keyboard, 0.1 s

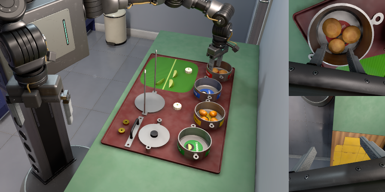R -243 506 510, 0 100 0, 100 0 2, 110. L 362 822 1214, 0 100 0, -76 0 -65, 51. Base. Camera 867, 0 64 77, 100 -1 0

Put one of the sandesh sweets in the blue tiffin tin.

L> a9 r12 q3
